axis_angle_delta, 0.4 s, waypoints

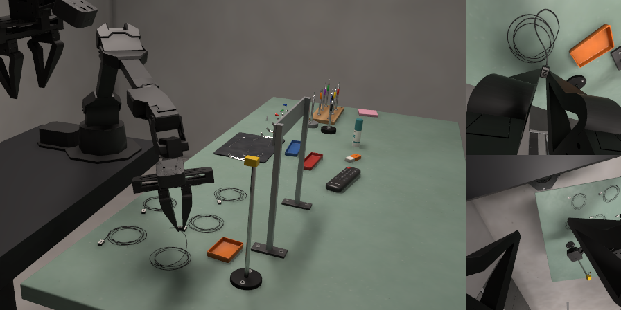R 269 -82 359, -2 4 -100, -2 100 4, 66. L 463 62 80, 21 -14 -97, 90 40 14, 8. Camera 771 -713 541, -25 90 -35, 96 28 5

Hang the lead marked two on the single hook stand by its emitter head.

right rotation: -0.93 0.37 0.03 0.1
left position: 0.1 -0.4 6.8; rotation: -0.61 -0.56 0.56 27.3; gripper: 0.0
